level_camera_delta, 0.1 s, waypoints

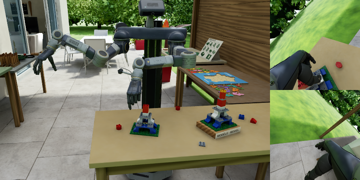R -554 335 1298, 0 100 0, -65 0 -76, 96, tips 15 -12 123, 21 106 124, 4 106 125, -13 107 122, -28 104 102. L -18 478 1094, 0 100 0, 22 0 98, 28, tips 15 -17 124, 15 -76 125, 7 -43 74, -10 -40 66, -21 -39 59. Base. Camera 632, 0 33 94, 100 0 0

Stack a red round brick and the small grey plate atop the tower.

R500500500t500500500 L451555504500495501501t500500500i500499500m500500500r500500500l500500500 B500500499
